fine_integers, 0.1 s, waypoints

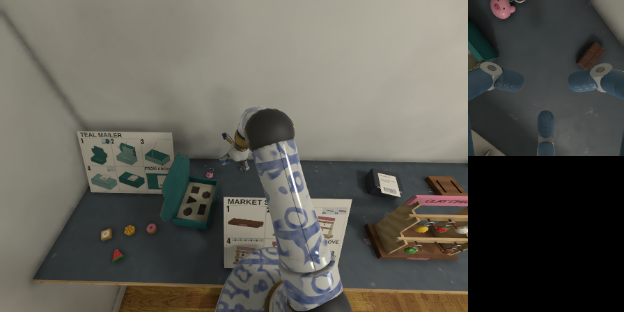R 615 175 896, 20 19 -96, 32 -94 -12, 47, tips 0 -31 133, 27 16 133, -27 16 133. Base. Head 2 48. Camera 19 154 1606, 67 2 -74, 4 -100 0
61465,17457,89552,-29233,-4619,-3506,4685,0,-3139,13305,2731,1576,13265,-2720,1562,13310,0,0,0,350,8393

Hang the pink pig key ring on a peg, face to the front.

63399,23587,85918,-29291,-5120,-2849,4640,0,-3148,13305,2720,1569,13256,-2729,1562,13303,7,-1,2,353,8394
